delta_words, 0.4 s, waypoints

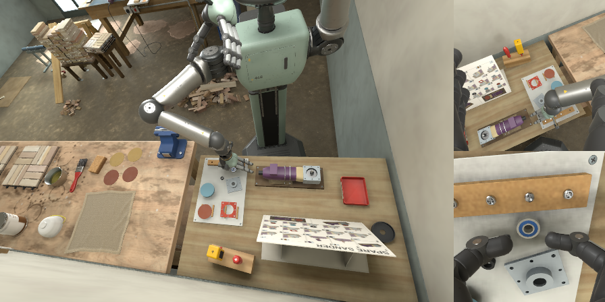R -190 1063 499, 3 100 0, 99 -3 -12, 30, tips 0 -25 129, 23 98 133, 0 23 131, -23 103 129. L -123 380 507, -35 61 -71, -83 15 53, 126, tips 0 76 145, 23 -74 147, 0 -74 147, -23 -74 147. Base. Camera 1087, -18 85 49, 98 21 0

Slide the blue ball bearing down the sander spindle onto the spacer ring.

R down 19 tipaway 0 close 1t500500500i500505495m500500500r500500500 L right 0 tipaway 0 B500500500
